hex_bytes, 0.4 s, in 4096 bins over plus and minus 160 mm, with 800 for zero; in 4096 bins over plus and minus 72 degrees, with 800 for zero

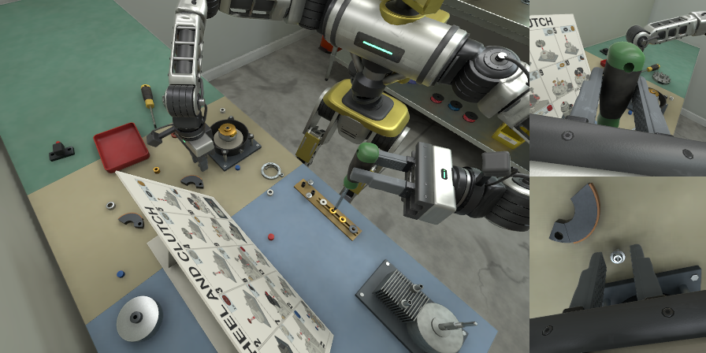R -150 567 420, 0 100 0, -65 0 76, 27. L 165 313 235, -94 6 33, 33 0 94, 31. Base. Camera 594, 4 83 56, 100 -5 0

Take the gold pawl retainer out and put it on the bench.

74C826556800800800C0F800800800800800800FFF800800800
